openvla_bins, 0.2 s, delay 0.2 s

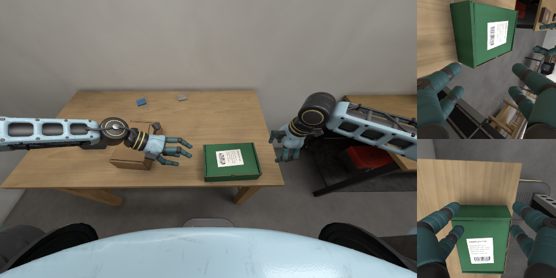R 274 42 541, 0 53 85, 6 85 -53, 66, tips 18 -41 131, 19 42 131, -19 42 131, -19 -41 131. L -97 59 508, 76 36 54, 64 -46 -61, 65, tips 18 41 131, 19 -41 131, -19 -41 131, -19 41 131. Base. Head 0 56. Camera 1495, 0 -56 -83

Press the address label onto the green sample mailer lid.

done
